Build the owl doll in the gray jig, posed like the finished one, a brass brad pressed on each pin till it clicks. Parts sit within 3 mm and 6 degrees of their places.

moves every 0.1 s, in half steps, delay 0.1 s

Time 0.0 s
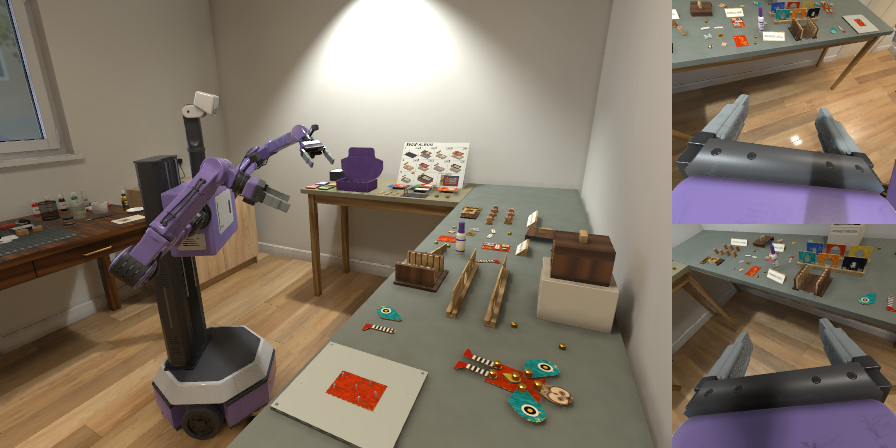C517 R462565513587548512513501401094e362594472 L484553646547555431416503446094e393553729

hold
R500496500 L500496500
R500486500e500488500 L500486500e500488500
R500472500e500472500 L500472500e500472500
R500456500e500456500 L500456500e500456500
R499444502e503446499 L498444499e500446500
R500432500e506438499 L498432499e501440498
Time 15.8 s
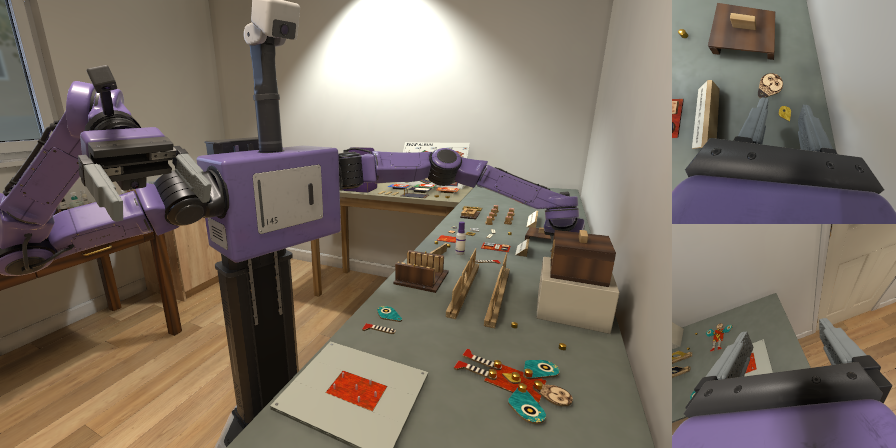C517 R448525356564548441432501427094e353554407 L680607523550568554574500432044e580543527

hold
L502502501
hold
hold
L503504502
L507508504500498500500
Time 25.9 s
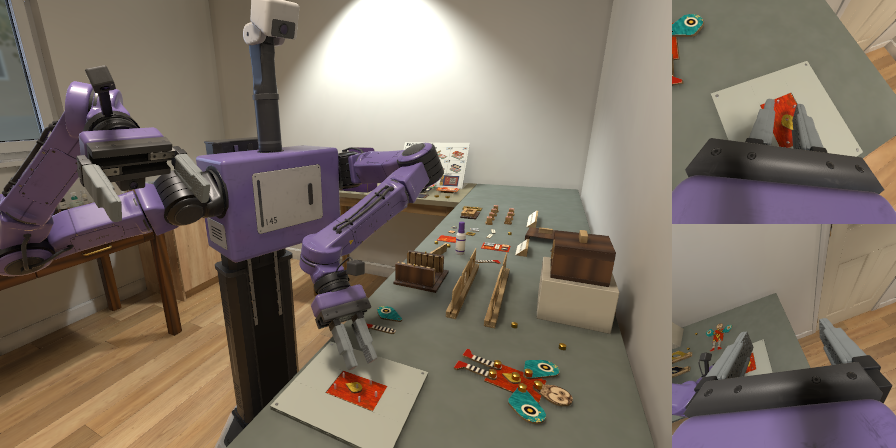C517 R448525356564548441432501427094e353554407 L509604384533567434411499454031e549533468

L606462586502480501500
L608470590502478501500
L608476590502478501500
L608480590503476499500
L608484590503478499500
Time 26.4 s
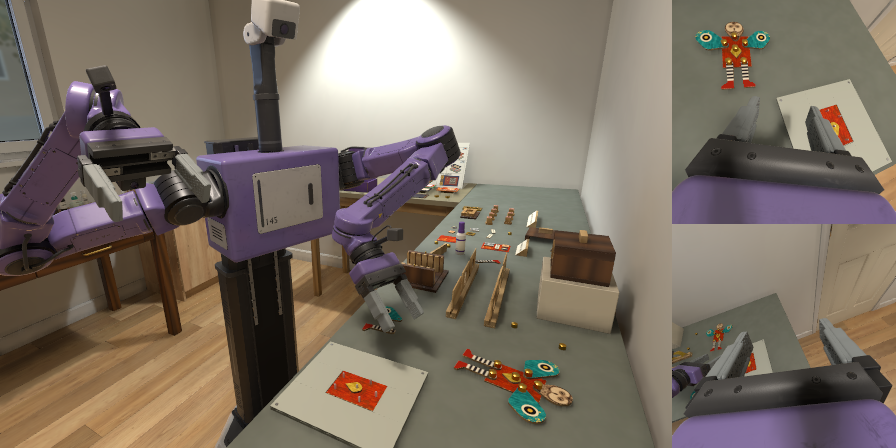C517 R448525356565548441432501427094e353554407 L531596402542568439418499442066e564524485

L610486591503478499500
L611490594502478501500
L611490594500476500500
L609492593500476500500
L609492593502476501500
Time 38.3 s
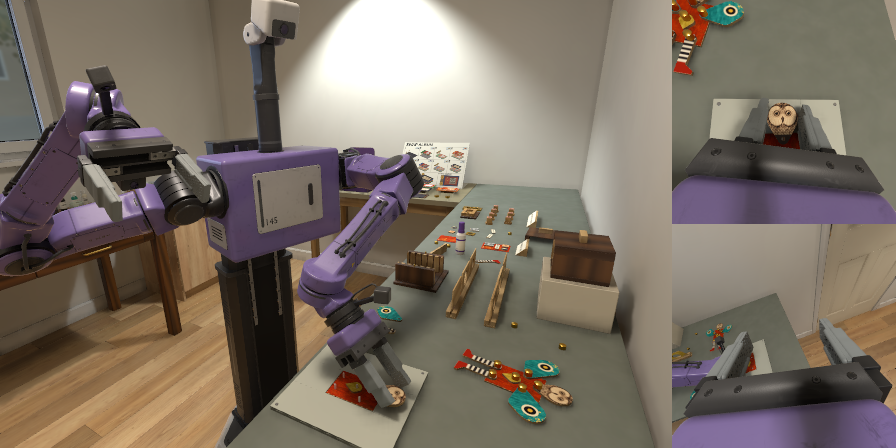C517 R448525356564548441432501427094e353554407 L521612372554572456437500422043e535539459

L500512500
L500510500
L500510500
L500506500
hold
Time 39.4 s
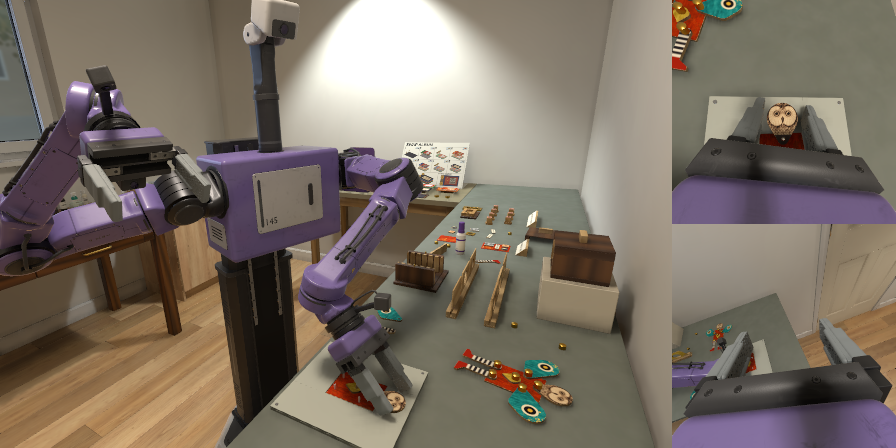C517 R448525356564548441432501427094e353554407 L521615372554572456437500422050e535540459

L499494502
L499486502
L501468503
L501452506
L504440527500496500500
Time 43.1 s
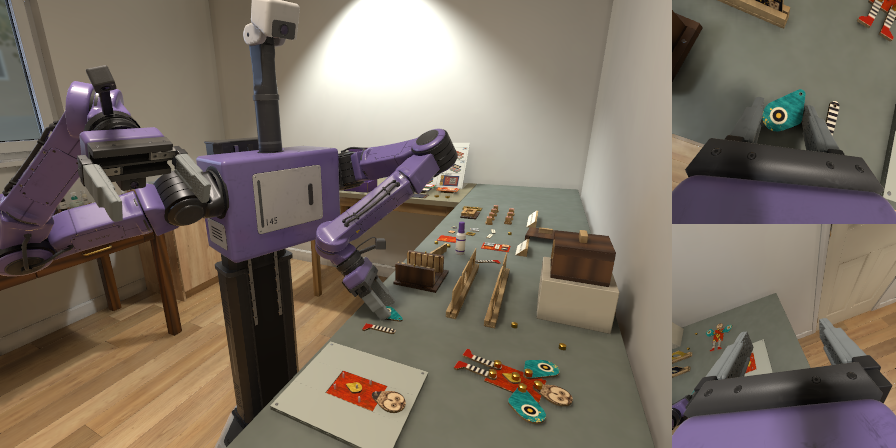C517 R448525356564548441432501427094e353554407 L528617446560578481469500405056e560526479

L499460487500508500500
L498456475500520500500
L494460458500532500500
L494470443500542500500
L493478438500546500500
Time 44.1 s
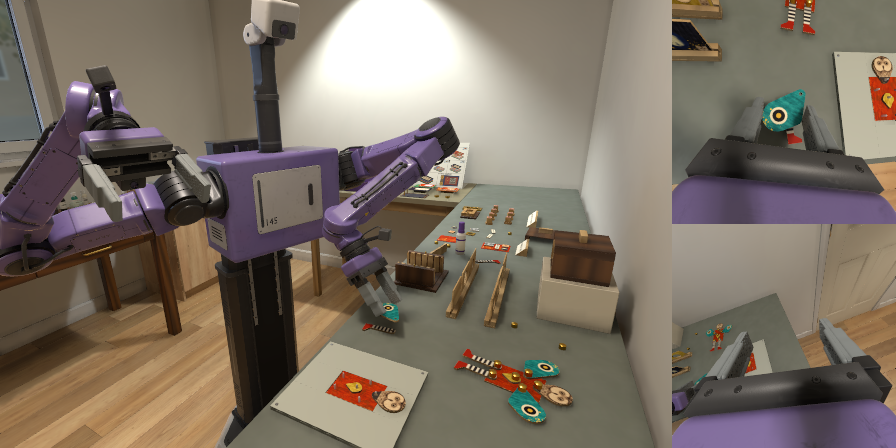C517 R448525356564548441432501427094e353554407 L526606429546578458432500427055e564519487

L490496439498548499500
L490498439498548499500
L490498439499548502500
L489500440499548502500
L489500440499548502500
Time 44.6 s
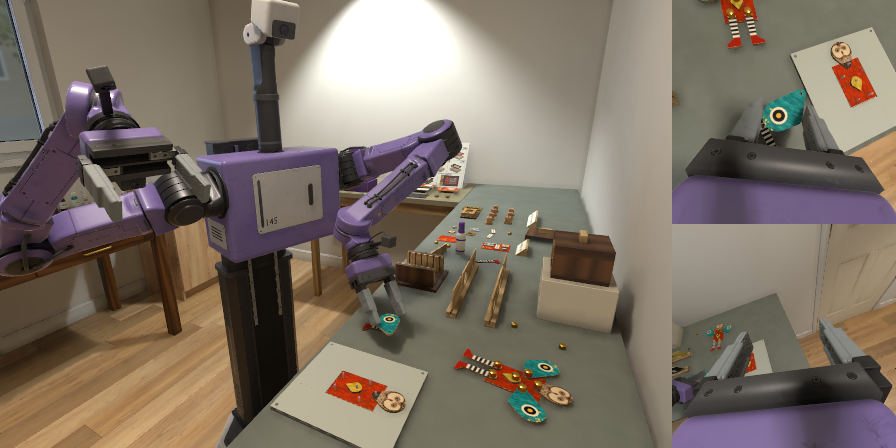C517 R448525356564548441432501427094e353554407 L524605416529578444411501455055e567521491

L488502442500548500500
L488502442500548500500
L488504442500548500500
L488506442499548502500
L488510445499548502500e494504487
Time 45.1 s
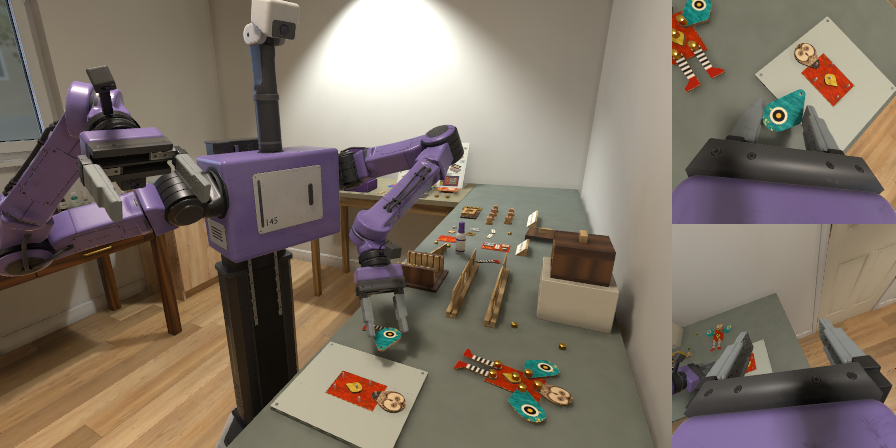C517 R448525356564548441432501427094e353554407 L522606404508578438401501488055e569525492

L488514445500548500500e490500482
L490514450500546500500
L490516457500538500500
L492516468499528502500
L494516480499518502500
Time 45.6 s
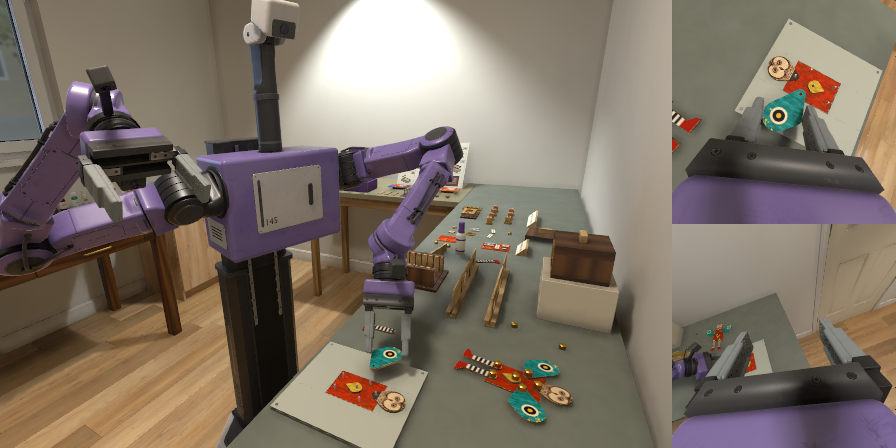C517 R448525356564548441432501427094e353554407 L519608392487578439402500522055e566525488

L498512489500510500500
L501508496
hold
hold
hold
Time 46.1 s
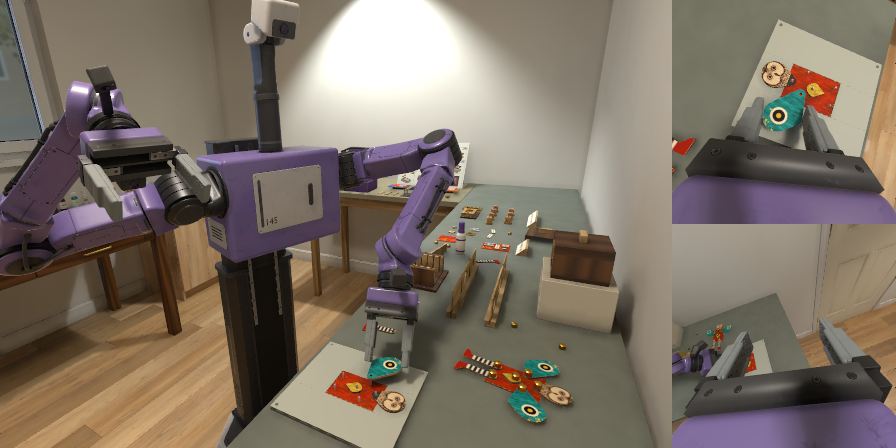C517 R448525356564548441432501427094e353554407 L519611389481578440405500530055e565527486

L499502502500506500500
L501504503500508500500
L501506503500508500500
L502508501
L500508500
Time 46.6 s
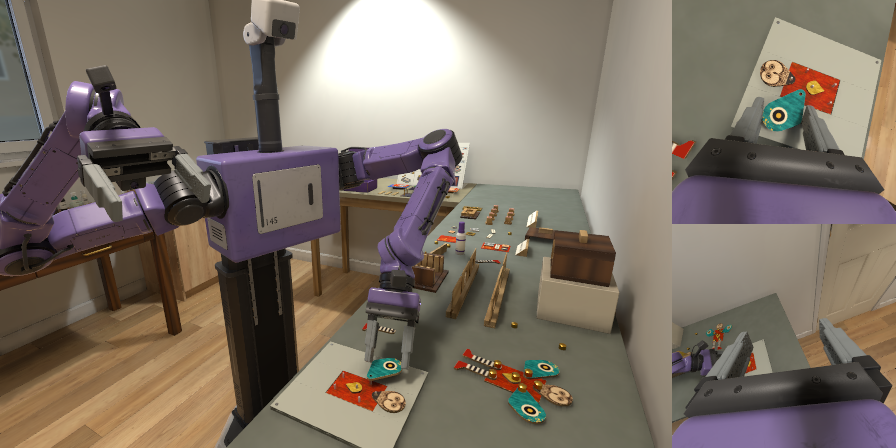C517 R448525356564548441432501427094e353554407 L519612390479578441406500534055e565527486

L500510500
L500510500
L500512500
L500510500
L500510500
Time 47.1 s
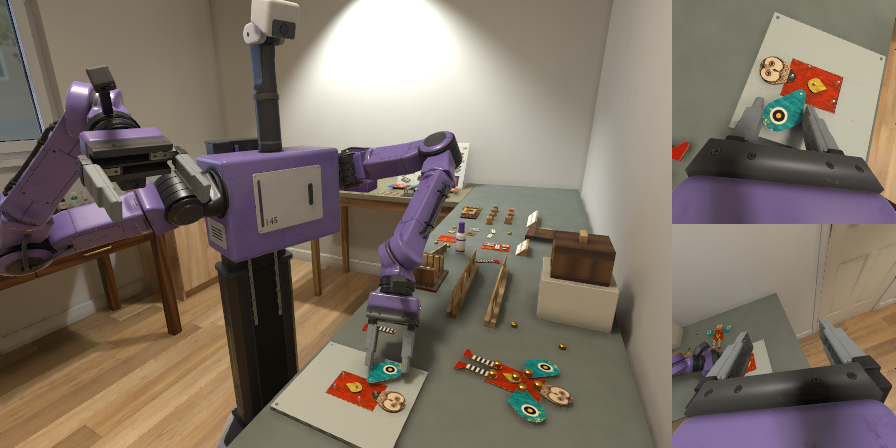C517 R448525356564548441432501427094e353554407 L519614390479578441406500534055e565528485

hold
hold
hold
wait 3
L500500500500500500510
L500500500500500500507
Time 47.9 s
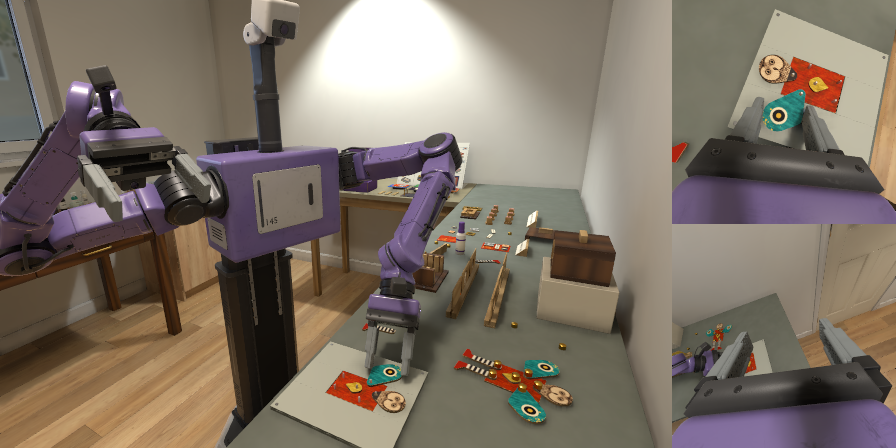C517 R448525356564548441432501427094e353554407 L519615390479578441406500534055e565529485

hold
hold
L500498500
L500490500
L502476501
L505454503
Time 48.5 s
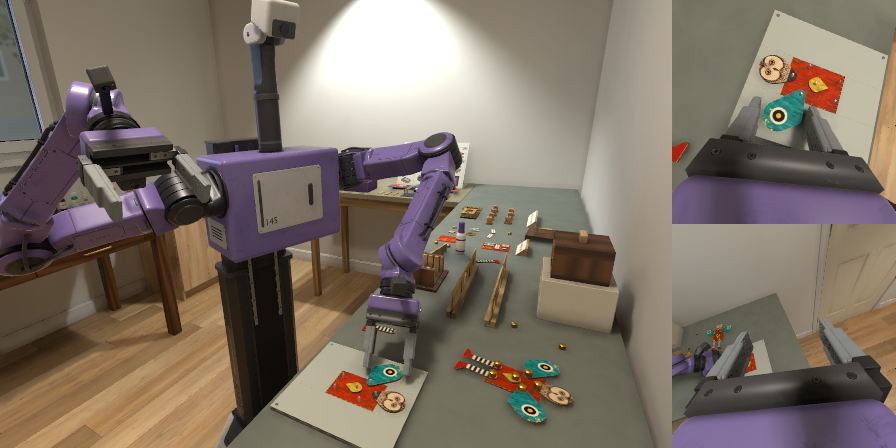C517 R448525356564548441432501427094e353554407 L519614390479578441406500534062e565529485

L515436510500496500500
L540422526500484500500
L570416543500472500505
L593418559499464502500
L605424566499460502500
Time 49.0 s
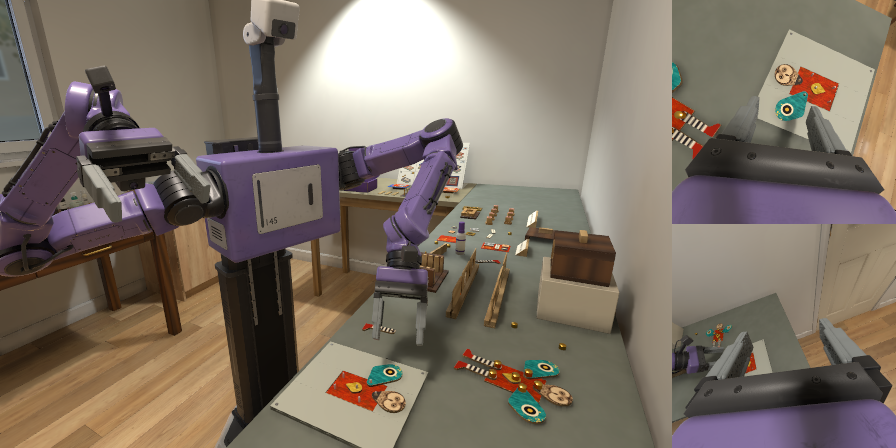C517 R448525356564548441432501427094e353554407 L526600394485578439403500524067e568521493

L610430570499458502500
L613436569498456499500
L614440570498454499500
L615444573498454499500
L618448575500454500500
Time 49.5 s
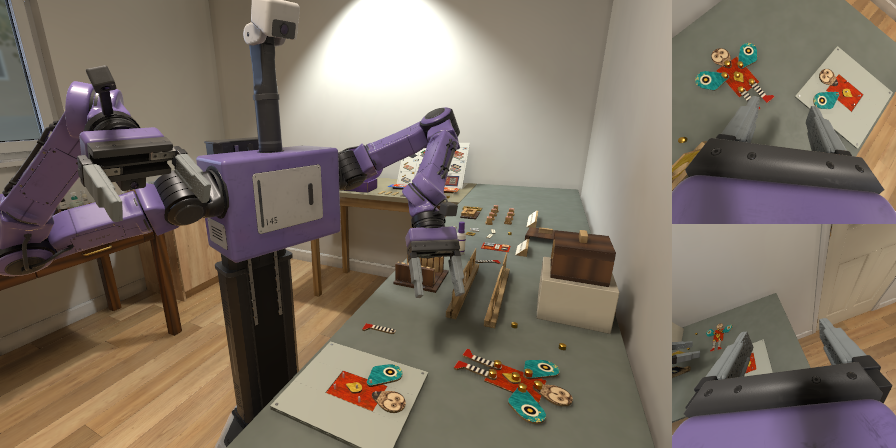C517 R448525356564548441432501427094e353554407 L549586409504576436400500494067e573514516

L619452578500454500500
L622454577500454500500
L620456579501452498500
L622458580501452498500
L624460581499452497500
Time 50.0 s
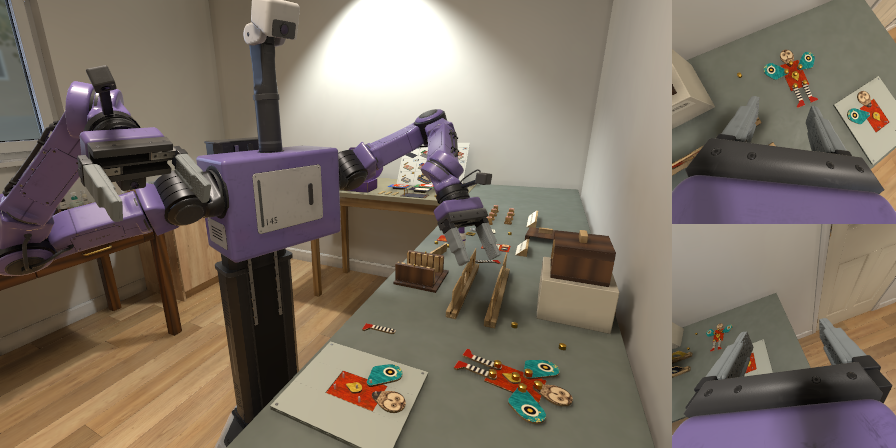C517 R448525356564548441432501427094e353554407 L574575425525576440408499461067e573514538

L625464582498450499500
L624468584498450499500
L624472584501450498500e489518550
L623474586501450498500
L626478585501450498500e494526534
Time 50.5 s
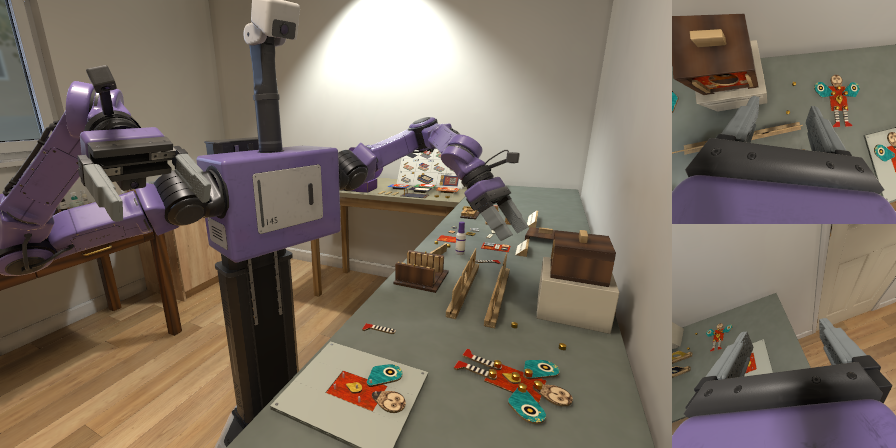C517 R448525356564548441432501427094e353554407 L599568443544575451426499432067e571520552

L625482587499450497500e499536528
L627490588499450497500
L627496591501448498500
L627504591501448498500
L623510590502450497500
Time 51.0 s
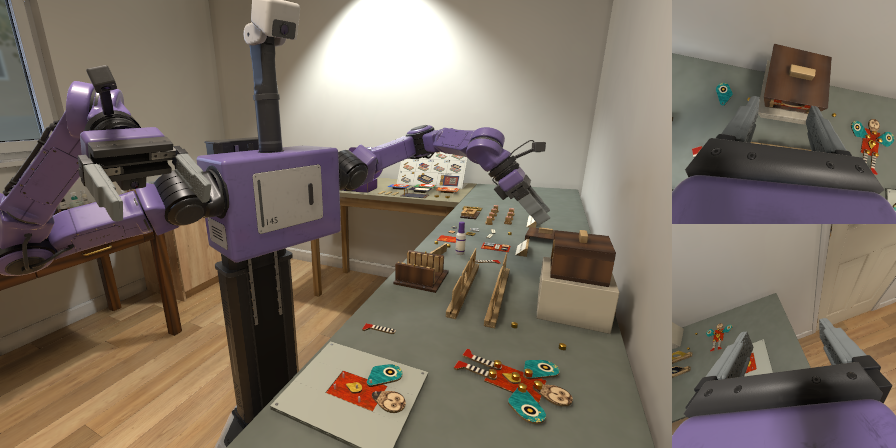C517 R448525356564548441432501427094e353554407 L625565461559575469455499411067e570526559

L621522589502450497500
L618536587502452497500
L613554583501454498500
L603572577499458497500
L588592567499462497500
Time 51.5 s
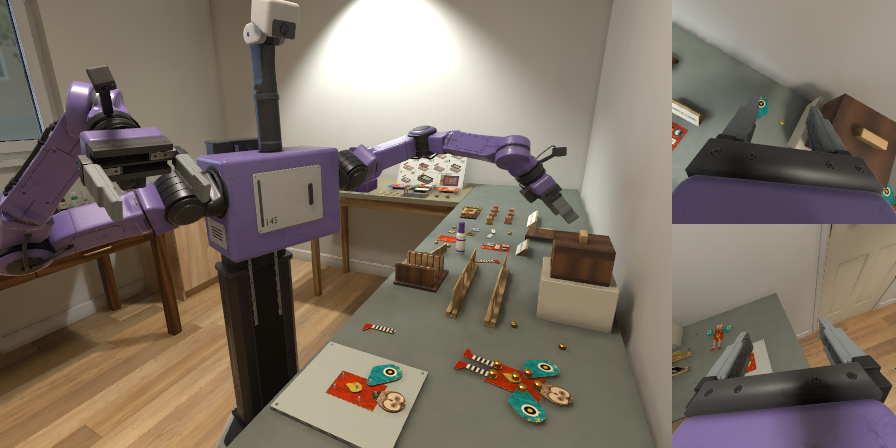C517 R448525356564548441432501427094e353554407 L649572479566574491487499401067e571526557

L572610554502470497500
L550626537502478497500
L532630524
L516622513501494498500
L506606506
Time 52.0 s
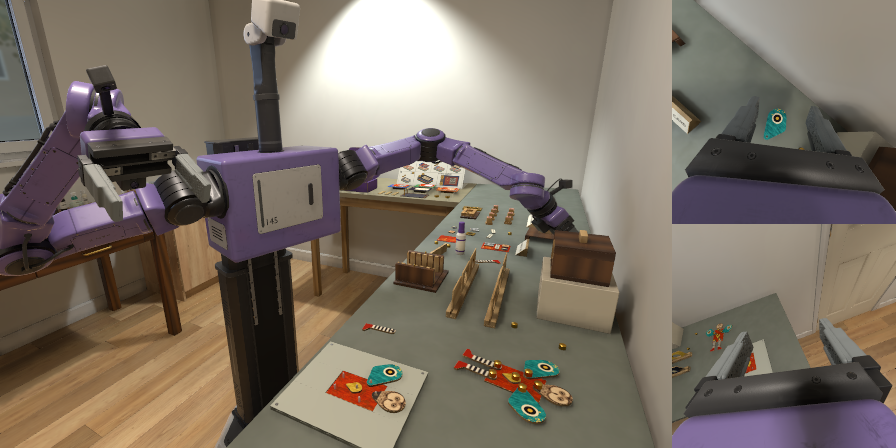C517 R448525356564548441432501427094e353554407 L661595488568573504505500400067e574529550

L501588503
L499570502
L500556500
L500544500
L500534500
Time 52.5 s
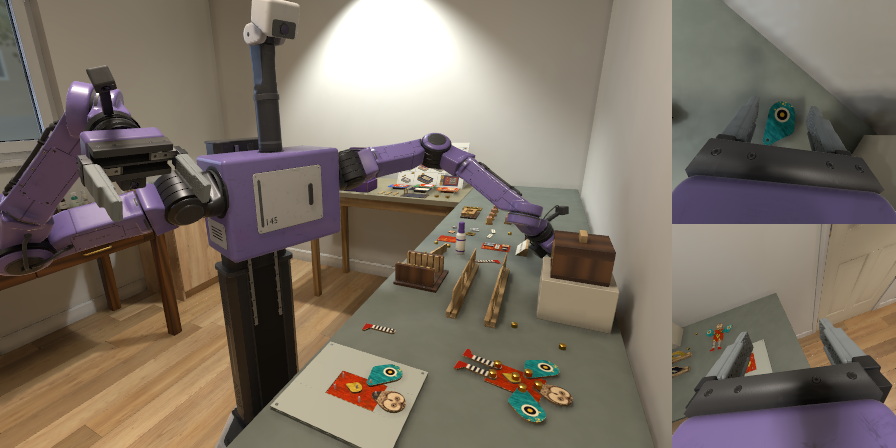C517 R448525356564548441432501427094e353554407 L662612488568573504506500400067e577533544

L500524500
L500516500
L500512500
hold
hold
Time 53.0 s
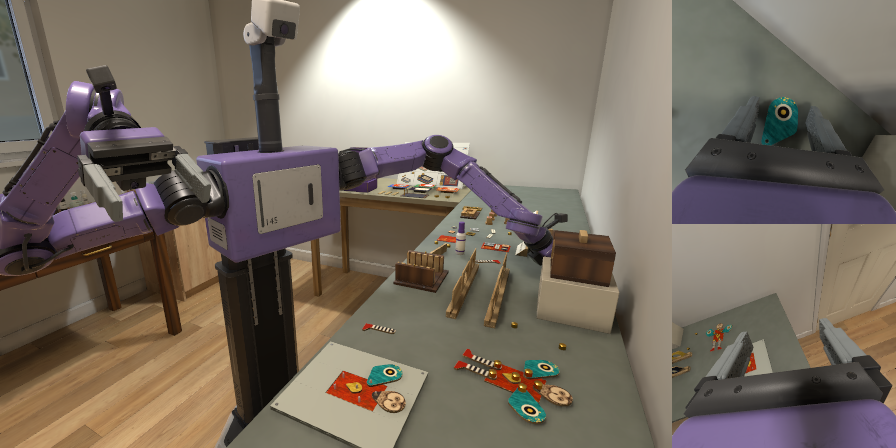C517 R448525356564548441432501427094e353554407 L662617488568573504506500400067e578534542

hold
L500502500500500500472
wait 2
L500502500
L500498500
L500490500
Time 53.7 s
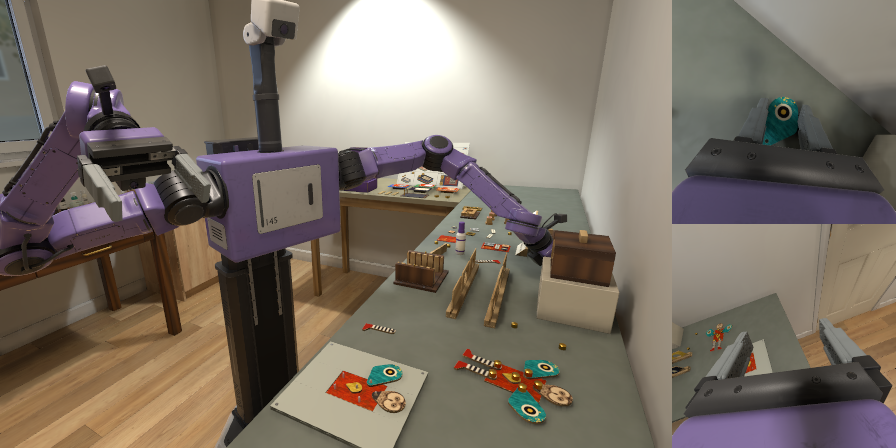C517 R448525356564548441432501427094e353554407 L661617488568573504506500400044e578534542

L500476500
L500454500
L500432500
L498402499
L493380496500502500500
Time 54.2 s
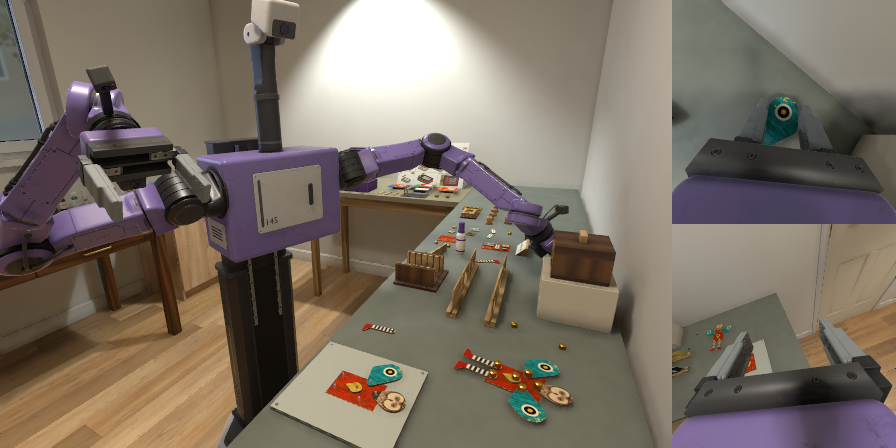C517 R448525356564548441432501427094e353554407 L661609488568573504506500400044e577533544

L483366486500504500500
L469368475500508500500
L453376459500512500500
L437388447500514500500
L423402435500518500500
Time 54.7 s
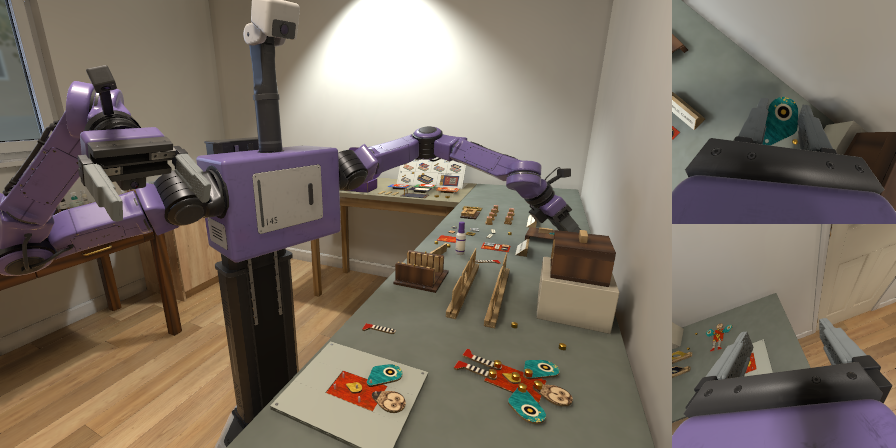C517 R448525356564548441432501427094e353554407 L656582484568573500501500400044e573527552

L411416427502522501500
L401432421502524501500
L396444415502526501500
L392458413500526500500
L392468410500528500500
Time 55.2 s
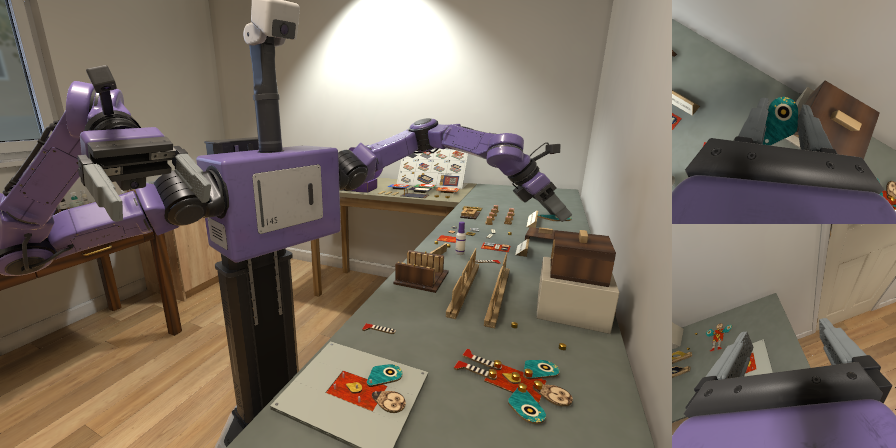C517 R448525356564548441432501427094e353554407 L637566468568573490485500401044e571521553

L387478409500528500500
L386484408499528502500
L386490408499528502500
L387494407499528502500
L387502407500528500500
